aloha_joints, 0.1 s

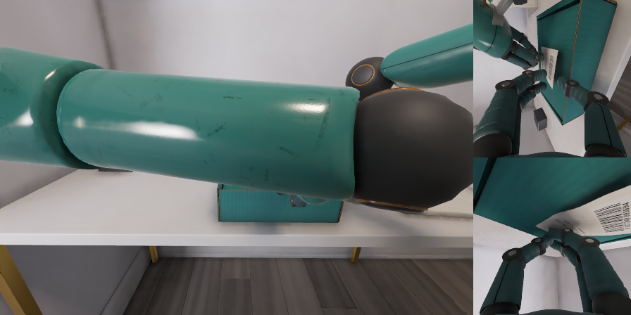R joints 85 52 -81 75 102 -37 -108, 646 -117 99, 39 49 -78, -79 62 -1, 0, tips 0 -6 143, 12 2 143, -12 3 146. L joints 80 13 -80 96 7 -95 97, 517 -101 118, 88 -2 -47, -47 2 -88, 16, tips 0 17 145, 12 -16 146, -12 -16 146. Torso joints 473. Base. Head 0 20. Camera 199 0 265, 94 0 -34, 0 -100 0
[1.404, 0.223, -1.403, 1.679, 0.123, -1.666, 1.691, 0.12, 0.000, 0.017, 0.145, 0.012, -0.016, 0.146, -0.012, -0.016, 0.146, 1.480, 0.910, -1.418, 1.309, 1.780, -0.649, -1.889, 0.00, 0.000, -0.006, 0.143, 0.012, 0.002, 0.143, -0.012, 0.003, 0.146, 0.473, 0.000, 0.000, 0.000, 0.001, 0.351]

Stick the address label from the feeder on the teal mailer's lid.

[1.388, 0.392, -1.390, 1.886, 0.147, -1.605, 1.636, 0.12, 0.000, 0.017, 0.145, 0.012, -0.016, 0.146, -0.012, -0.016, 0.146, 1.471, 0.902, -1.422, 1.296, 1.780, -0.649, -1.899, 0.00, 0.000, -0.006, 0.144, 0.012, 0.007, 0.146, -0.012, 0.003, 0.146, 0.472, 0.000, 0.000, 0.000, -0.001, 0.352]
